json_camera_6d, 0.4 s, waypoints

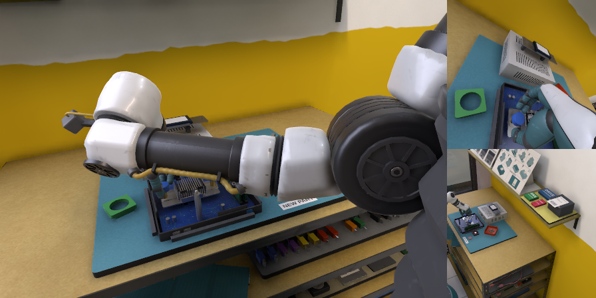R -122 72 553, 7 90 43, 7 -43 90, 35, tips 13 22 124, 24 73 125, 7 72 125, -10 40 63, -22 40 56. Base. Camera 356, -7 -90 -42
{"arm": {"position": [-0.122, 0.072, 0.553], "rotation": [-0.995, 0.032, 0.091, 0.069, -0.431, 0.900], "gripper": 0.035, "thumb": [0.013, 0.022, 0.124], "index": [0.024, 0.073, 0.125], "middle": [0.007, 0.072, 0.125], "ring": [-0.010, 0.040, 0.063], "little": [-0.022, 0.040, 0.056]}, "base": [0.000, 0.000, 0.000]}

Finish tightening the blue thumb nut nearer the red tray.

{"arm": {"position": [-0.121, 0.067, 0.551], "rotation": [-0.932, 0.209, -0.294, -0.355, -0.374, 0.857], "gripper": 0.034, "thumb": [0.015, 0.022, 0.125], "index": [0.024, 0.072, 0.125], "middle": [0.007, 0.072, 0.126], "ring": [-0.010, 0.040, 0.066], "little": [-0.021, 0.038, 0.058]}, "base": [0.000, 0.000, 0.001]}
